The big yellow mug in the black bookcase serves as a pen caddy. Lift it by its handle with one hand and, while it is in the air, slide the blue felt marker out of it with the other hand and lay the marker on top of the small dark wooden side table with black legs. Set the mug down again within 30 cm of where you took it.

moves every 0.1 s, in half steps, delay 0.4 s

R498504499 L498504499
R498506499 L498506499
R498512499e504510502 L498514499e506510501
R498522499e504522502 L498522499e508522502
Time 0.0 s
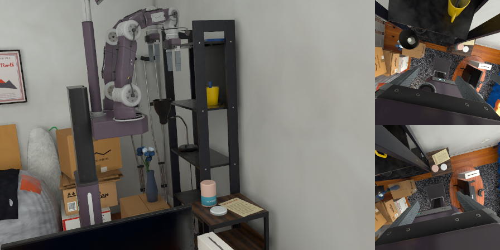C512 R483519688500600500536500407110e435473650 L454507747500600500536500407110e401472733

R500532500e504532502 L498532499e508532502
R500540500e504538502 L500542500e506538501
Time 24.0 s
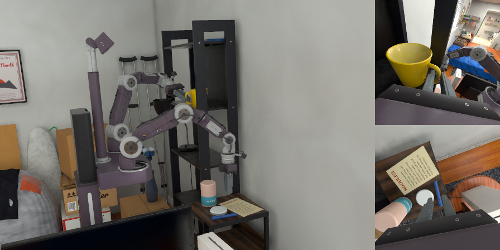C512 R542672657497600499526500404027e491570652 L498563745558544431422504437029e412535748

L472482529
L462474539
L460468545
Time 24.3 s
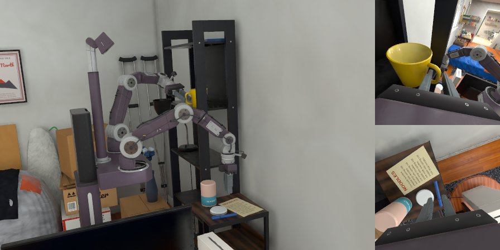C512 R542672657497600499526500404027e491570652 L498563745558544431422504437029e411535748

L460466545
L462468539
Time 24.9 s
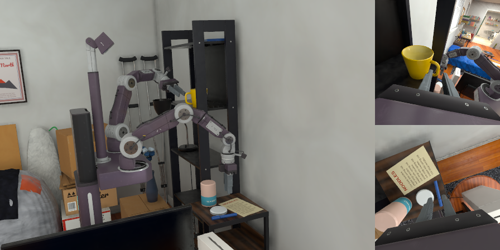C512 R541672657497600499526500404027e491570652 L488554757558544432422504437029e410537754

L494498504
L496502498
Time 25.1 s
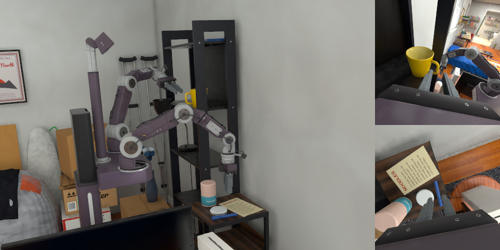C512 R541672657497600499526500404027e491570652 L485551760558544432422504437029e410538756

hold
hold
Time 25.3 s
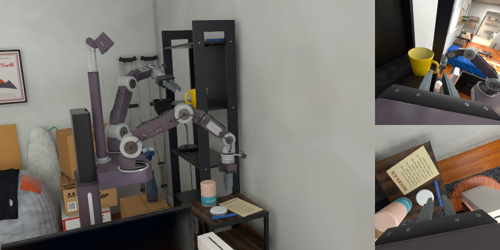C512 R541672657497600499526500404027e491570652 L483549762558544431422504437029e410538758

hold
hold
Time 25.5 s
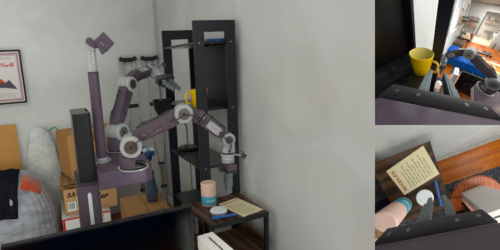C512 R541672657497600499526500404027e491570652 L483549763558544431422504437029e410538758

hold
hold
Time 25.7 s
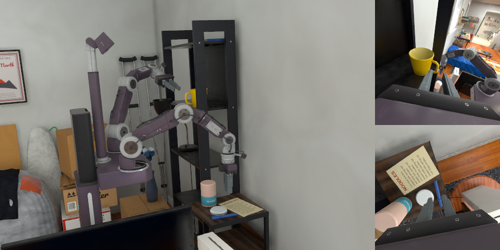C512 R542672657497600499526500404027e491570652 L483549763558544431422504437029e410538758

hold
hold
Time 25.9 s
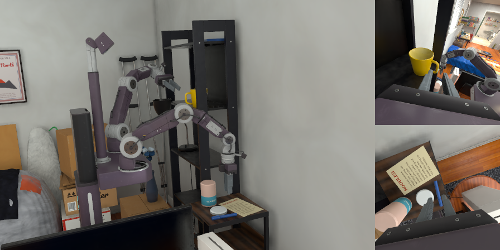C512 R541672657497600499526500404027e491570652 L483549763558544431422504437029e410538758

hold
hold
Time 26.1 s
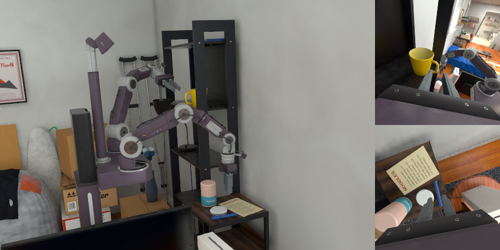C512 R541672657497600499526500404027e491570652 L483549763558544431422504437029e410538758

hold
hold
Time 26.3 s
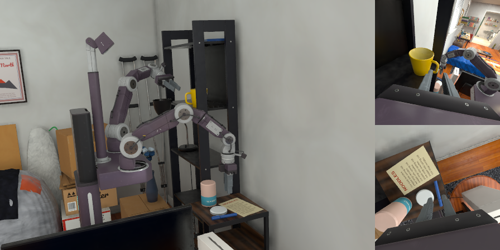C512 R542672657497600499526500404027e491570652 L483549763558544431422504437029e410538758

done
